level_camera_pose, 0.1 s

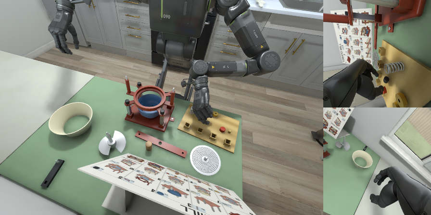R -387 331 613, 0 100 0, -33 0 -94, 34, tips 15 22 124, 24 71 125, 7 71 125, -10 40 66, -22 39 60. L 224 516 376, 61 67 -42, 57 0 82, 17, tips 15 -25 124, 15 -69 125, 7 -43 74, -10 -41 66, -22 -39 59. Base. Camera 562, 2 76 65, 100 -3 0
R403583403500600500467500406034t500500500i500500500m500500500r500500500l500500500 L556629344561567458557500582017t500500500i500500500m500500500r500500500l500500500 B500500500

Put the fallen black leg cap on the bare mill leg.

Rl500501500 L556632344561567458557500582017t500501500r500501501
